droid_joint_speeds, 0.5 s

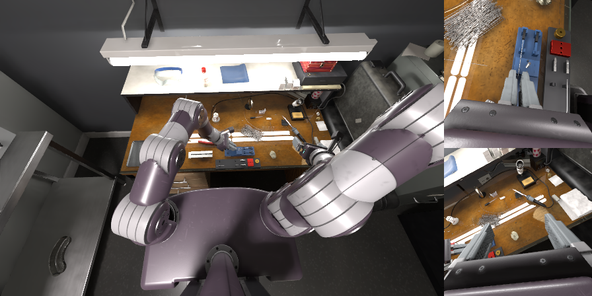R joints 57 -5 48 133 134 49 10, 325 -376 278, 77 -19 -62, -30 -95 -9, 94. L joints -19 72 14 77 88 38 26, 456 -94 36, -1 -64 -77, -100 2 0, 10. Torso joints 760. Base. Camera 7 -5 867, 47 -2 -88, -5 -100 0

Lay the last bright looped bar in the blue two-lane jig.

[0.00, 0.00, 0.00, 0.00, 0.00, 0.00, 0.00, 0.00, 0.05, -0.39, 0.23, 0.37, 0.22, 0.02, -0.35, 0.83, 0.000, 0.000, 0.000, 0.000]
